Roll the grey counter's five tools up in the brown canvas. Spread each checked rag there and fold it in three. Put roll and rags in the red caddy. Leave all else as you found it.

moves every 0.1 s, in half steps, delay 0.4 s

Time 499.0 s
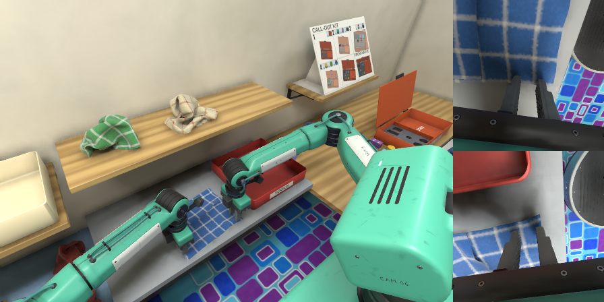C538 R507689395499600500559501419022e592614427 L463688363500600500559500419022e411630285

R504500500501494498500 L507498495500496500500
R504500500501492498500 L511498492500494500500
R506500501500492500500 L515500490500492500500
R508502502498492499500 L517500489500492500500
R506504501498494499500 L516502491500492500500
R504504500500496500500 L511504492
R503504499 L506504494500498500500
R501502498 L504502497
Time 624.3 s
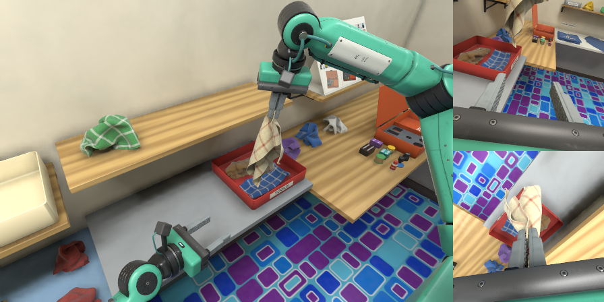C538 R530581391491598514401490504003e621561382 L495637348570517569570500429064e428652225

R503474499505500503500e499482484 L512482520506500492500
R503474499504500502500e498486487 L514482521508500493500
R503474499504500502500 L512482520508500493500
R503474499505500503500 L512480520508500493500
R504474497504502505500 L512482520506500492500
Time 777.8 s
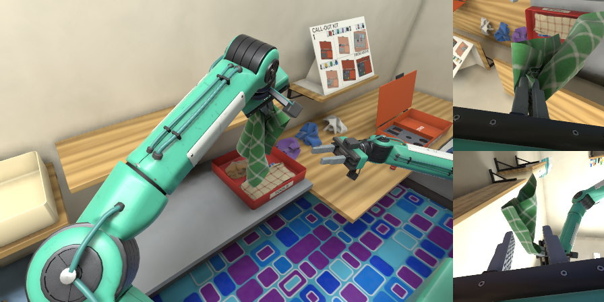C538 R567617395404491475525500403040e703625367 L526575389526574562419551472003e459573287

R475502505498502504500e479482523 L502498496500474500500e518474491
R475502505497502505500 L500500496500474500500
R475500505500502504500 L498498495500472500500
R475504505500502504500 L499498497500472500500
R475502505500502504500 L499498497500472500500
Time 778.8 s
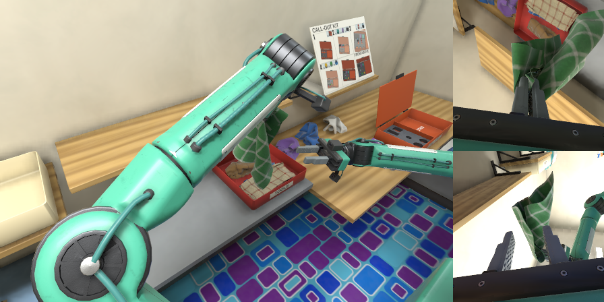C538 R554619399404484477523500403040e693620378 L525575389497574567439552440003e469560284

R475502505 L496498498499474502500
R475500505500502504500 L500498496500474500500
R480500503 L499498493500478500500
R484500501499500502500 L500498496500484500500
R489500499499500502500 L500496496500490500500
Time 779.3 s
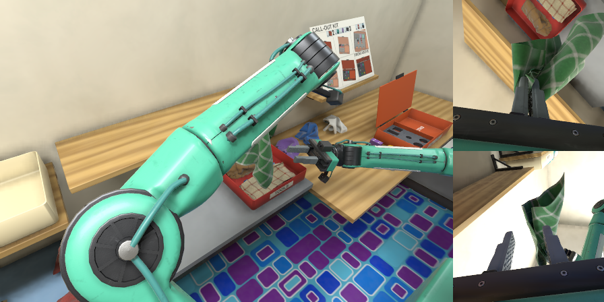C538 R548620400405479478522500402040e688619382 L525575389481574564455551427003e476556285

R494498499 L500498496
L500498496500498500500
hold
hold
hold
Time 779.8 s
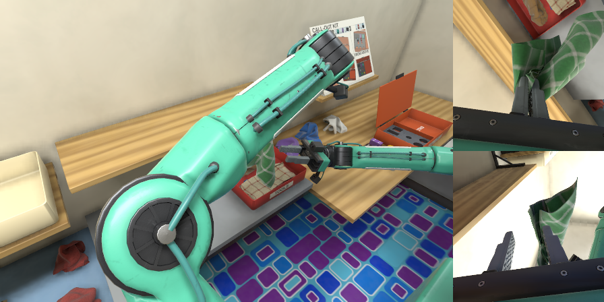C538 R543621402405476479522500402040e683619386 L525575389470574560468551420003e482553286

hold
hold
hold
hold
hold
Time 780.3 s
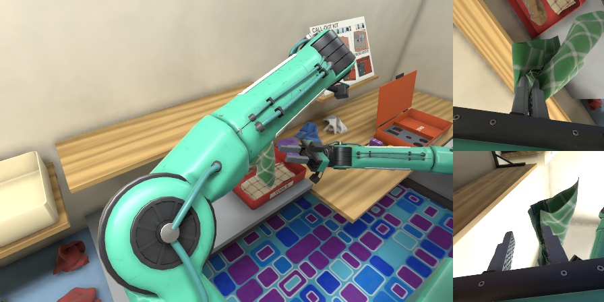C538 R543621402405476479521500402040e683619386 L525575389469574560469551420003e483553286

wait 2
R497498496502500501487
R496496495
R491494495504500502500e489494508
R485492494505500503500e483492511
R479490493507498504500e479490514
R475490491510498503500e475496516 Le504502500
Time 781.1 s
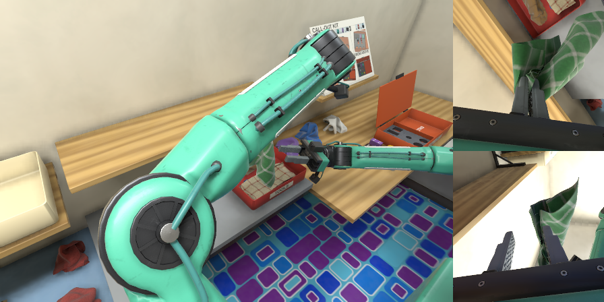C538 R543621402405476479521501402027e682619386 L525575389469574560469551420003e483553286

R475486491512500504500e476494515 L499498497
R475488491512500504500e474496516
R473488490510498503500
R474488493510498503500
R475488491507500504500
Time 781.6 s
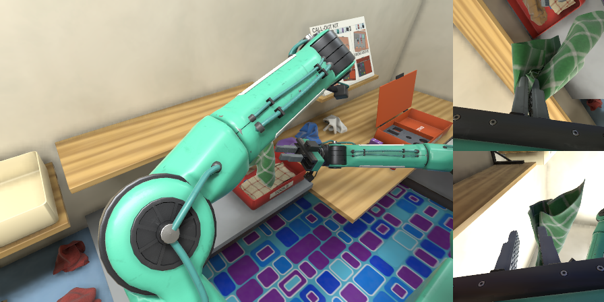C538 R538619401406475477522507403027e678617389 L525575389469574560469551420003e483552286

R478490491505500503500
R480492491
R481490492
R480492491
R480492491
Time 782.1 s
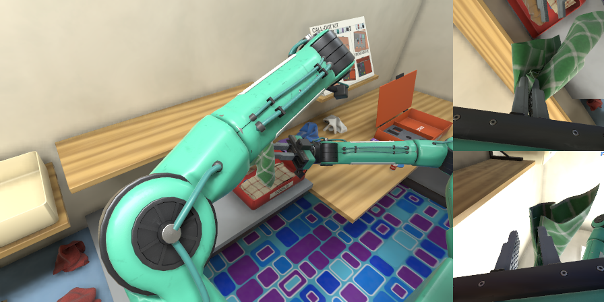C538 R531617400407474474523517404027e672617392 L525575389469574559469551420003e483552286

R480492491
R482492491
R482494491
R482494491
R484494492e483492507
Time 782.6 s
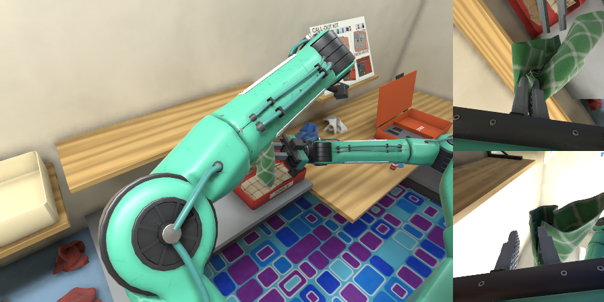C538 R526615398407474473523518404027e667616395 L525575389469574559469551420003e483552286

R488494493
R491494495
hold
hold
hold
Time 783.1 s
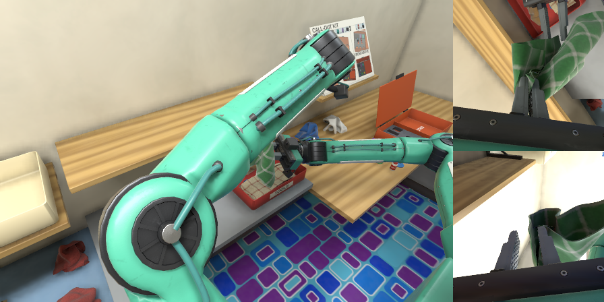C538 R521613397407474473523518404027e662615397 L525575389469574560469551420003e483552286

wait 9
R500498496500500500473
hold
hold
hold
hold
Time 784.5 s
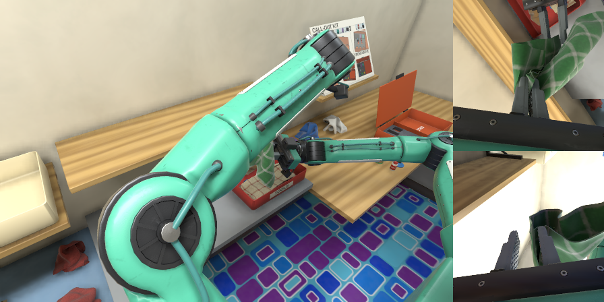C538 R520613397407474473523518404026e662615397 L525575389469574560469551420003e483552286

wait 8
R504496500505500496500 L497496492502500496500
R510496503507502490500 L496496486503502495500
R512494504508502489500 L495496484501502494500
R513492505509502487500 L495498484501502494500
R514494507508504484500 L494498486503502495500
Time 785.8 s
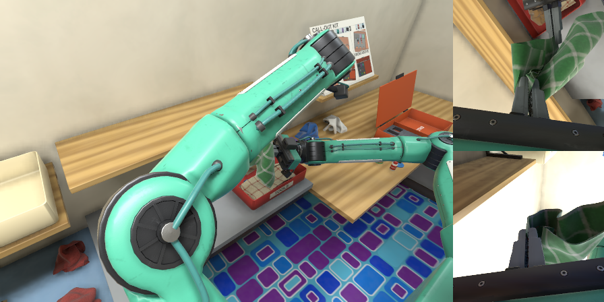C538 R520613397407474473523518404002e662615397 L525575389469574560469551420003e483552286

R517494507510506485500 L493498483504502493500
R518490505511504483500 L491498482502502492500
R519488508512504481500 L491500482502504492500
R519486508512504481500 L491502482504504493500
R519486508513504480500 L492502480505504491500
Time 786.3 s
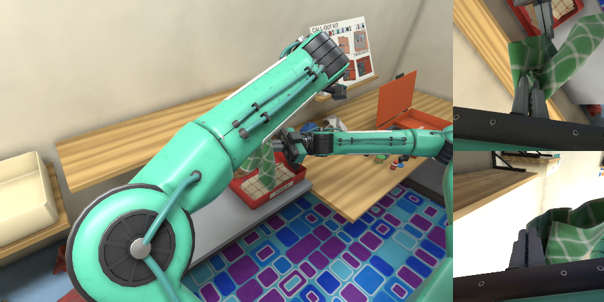C538 R525612399404489475522524405002e668607393 L524575385475574562471555422003e476553282

R520484509513504480500e510450476 L491504482503502490500
R521482507513506480500e511454474 L491506482503502490500
R523482508514506478500e507452474 L491506484503504490500
R521480507515506476500e505450473 L491508484503504490500
R520478506515506476500e501450473 L492510485503504490500
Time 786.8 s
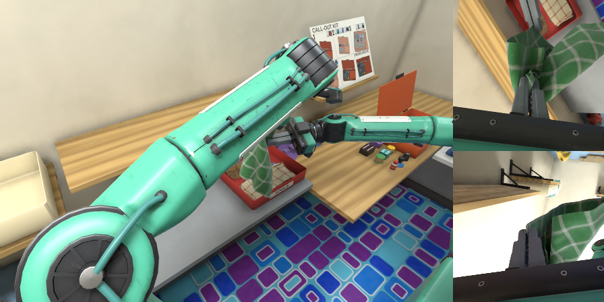C538 R530609402403509478524530408002e672593387 L521576381483574565473560425003e469556278

R521474507514506478500e500450470 L492512485503504490500
R521474507515504476500e495450470 L493512487504504488500e473516486
R520472506517506477500e493452471 L492514489506504489500
R519472503517506477500e493454471 L492516489506504489500
R519470503515506476500e489456474 L493516492504504488500
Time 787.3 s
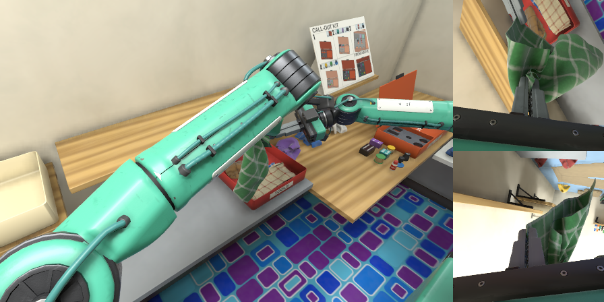C538 R537603405406532486526537411002e675580378 L519579378493573567475564427003e461560274

R517470502515506476500e486458475 L494516494503504490500
R515468501515506476500e484462478 L496520495503504490500
R514468499515506476500e483466480 L496520498504504488500
R513468498515506476500e481468481 L496518498506504489500
R511466497517506477500e479470484 L497518501505504491500
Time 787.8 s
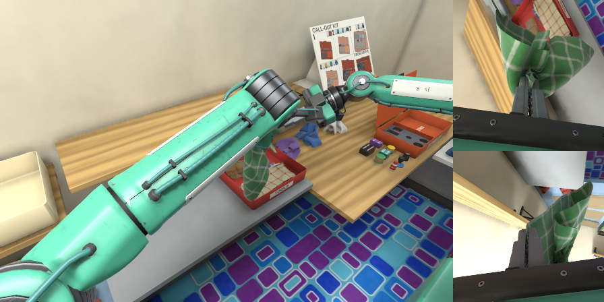C538 R542597407414551496530543415002e674570372 L518583376502571570479569431003e455564271

R509466496517506477500e477472488 L499518502503504490500
R509468496514506478500e476474490 L501520503503504490500
R507470495514504478500e475476491 L502518505505502491500
R506470494514504478500e473478495 L503518508506502489500
R505472491513506480500e472480497 L503518508503504490500
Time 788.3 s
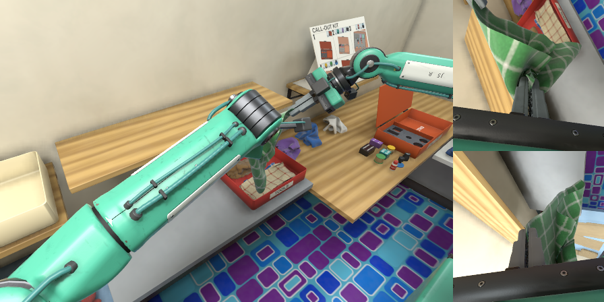C538 R545588408428569509535548420002e670561365 L517589377512568572483573434003e449571270

R503472490513506480500e471484498 L503516508503504490500
R500472491513504480500e469486499 L504514509505504491500
R500474491512504481500e470488502 L506514510505502491500
R500476491511504483500e471488503 L506512510504502493500
R500478491511504483500e472490506 L508510511504504493500
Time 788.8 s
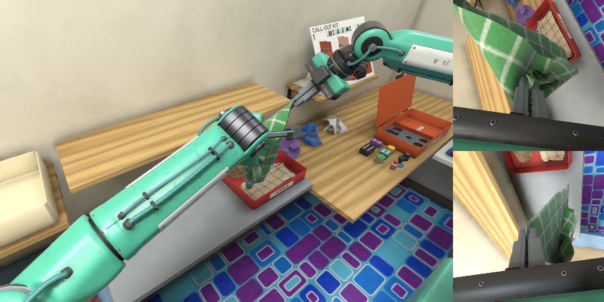C538 R547580407444580522541550424002e664554363 L518595379520564574488576437003e445577271

R498480490511504483500e471492507 L508512511502504492500
R497482489510504485500e471492503 L506510510502502492500
R498482490509502487500e473490499 L507508508503502495500
R498484490508502489500e475490500 L508506506503502495500
R500488491507502490500e477492501 L506504506
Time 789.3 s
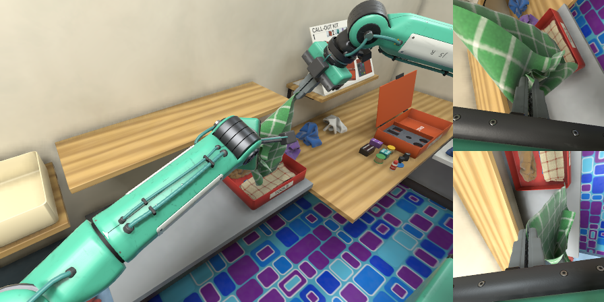C538 R547574405459585533547551428002e657551363 L520599383527560575492579440003e444582273

R499492493504502493500e483496502 L503502504502500496500
hold
hold
hold
hold
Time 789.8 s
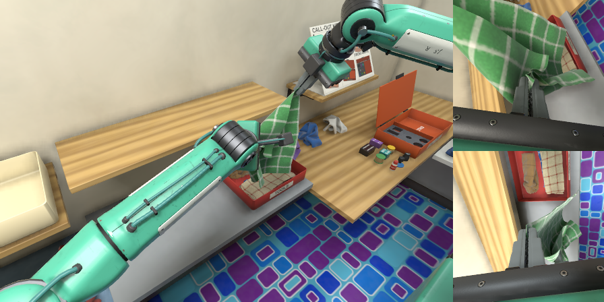C538 R547570404470586540551550431002e651548362 L521601386532557576495581441003e443585275

hold
L501498498
hold
hold
hold
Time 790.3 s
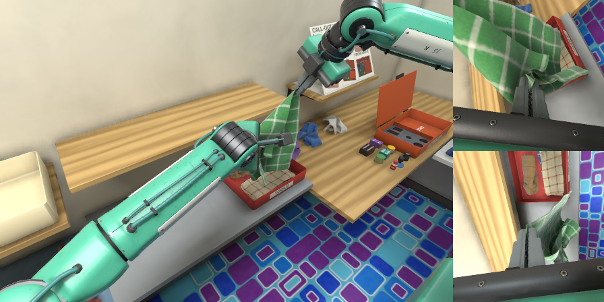C538 R547570404471587541551550430002e650548362 L521601386532557576495581441003e443586275

hold
hold
hold
hold
hold
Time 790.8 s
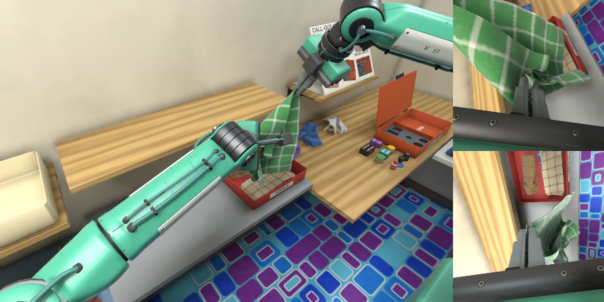C538 R546570404471587541551550430002e650548362 L521601386532557576495581441003e443586275

hold
hold
hold
hold
L501498498500500500523
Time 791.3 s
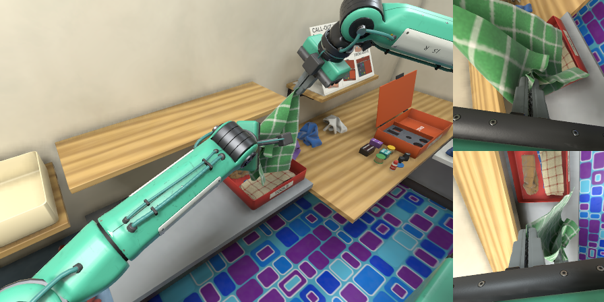C538 R546570404471587541551550430002e650548362 L521601386532557576495581441003e443586275

hold
hold
L502500496
hold
L501500498
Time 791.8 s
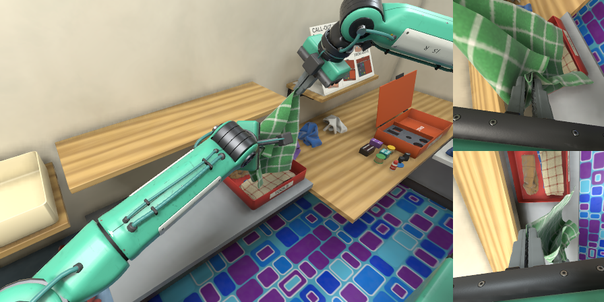C538 R546570404471587541551550430002e650548362 L521601386532557576495581441026e443586276

L501500498
L500500496
L498500490500500500504
L496496482
L491494475
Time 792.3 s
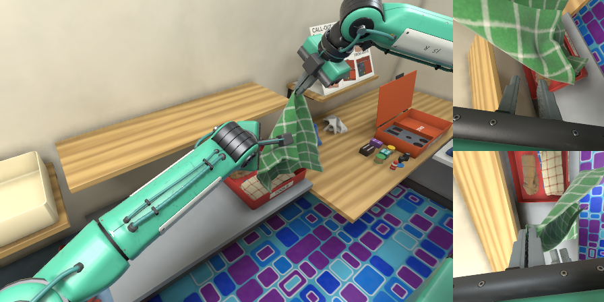C538 R546570404471587541551550430002e650548362 L522602386532557576495581441026e443586276

L486494470
L487496468499500497506
L487500473497498492500
L489506478497498485500
L489514483495496479500
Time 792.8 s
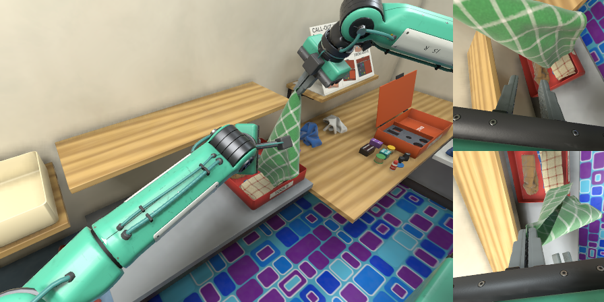C538 R546570404471587541551550430002e650548362 L520601382532557576495581441030e441586272

L490518485495494475500
L490520488494494472500
L492520489493494471500
L492520489493494471500e483534484
L491520491495494470500e484534483
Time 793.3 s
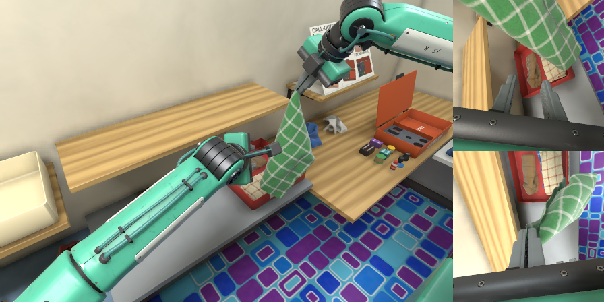C538 R546570404471587541551550430002e650548362 L517604377537555575508579439036e437590267

L491520491495496470500e484536483
L491520491493496471504e485538485
L493520492493494471500
L497518494491496470500
L500518496490498472500
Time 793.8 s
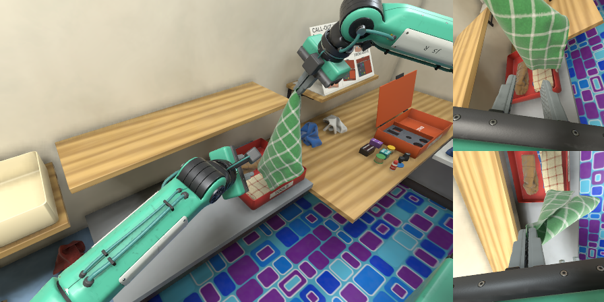C538 R546570404471587541551550430002e650548362 L514610374547547574532569436036e432600262

L503516499489498474500
L504514500487498473500
L506514501488500471500
L506514501487500473500
L506514501487500473500
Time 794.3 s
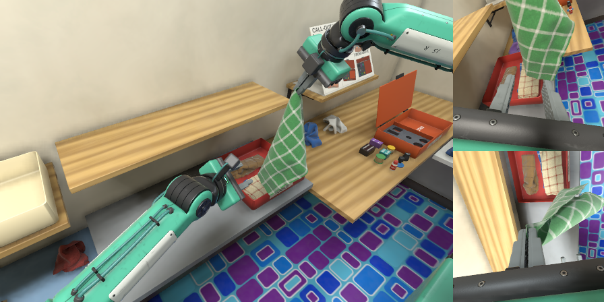C538 R546570403471587541551550430002e650548362 L513616373557539572553549431040e428611259

L506512501487500473500e501530507
L506514501487498473500
L506512501489498474500
L504512500489500474500
L504510500489500478500
